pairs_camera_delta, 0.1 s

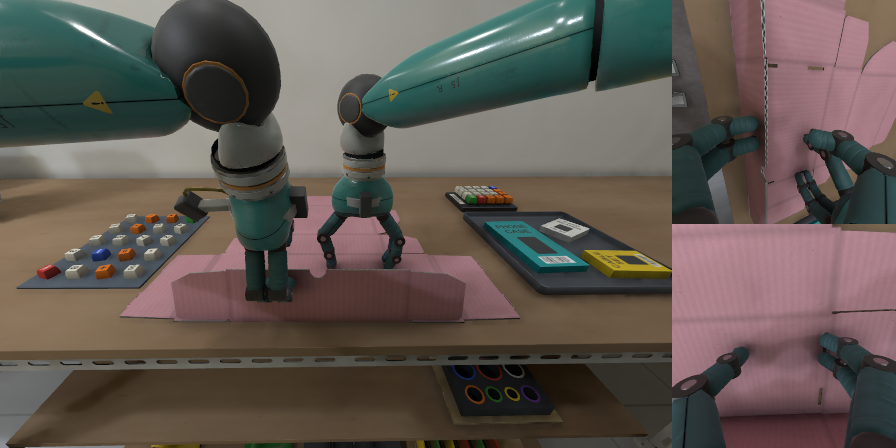R 41 60 429, 1 88 47, 100 -1 0, 78, tips 0 -48 145, 12 47 146, -12 46 147. L -70 53 341, 1 64 77, 0 -77 64, 48, tips 0 32 129, 12 -33 131, -12 -33 131. Base. Head 0 28. Camera 272, 0 -88 -47

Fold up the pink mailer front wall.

R: position x=+0 y=+15 z=+6 rotation rx=-0.1 ry=+0.0 rz=-0.9 grip=+5 thumb thumb_x=+0 thumb_y=-5 thumb_z=+0 index index_x=+0 index_y=+0 index_z=+0 middle middle_x=+0 middle_y=+0 middle_z=+1 | L: position x=+0 y=-4 z=+26 rotation rx=-1.3 ry=+0.0 rz=+0.0 grip=-5 thumb thumb_x=+0 thumb_y=+0 thumb_z=+0 index index_x=+0 index_y=+5 index_z=-2 middle middle_x=+0 middle_y=+5 middle_z=-1 | base forward=+0 left=+0 turn_left=+0.0
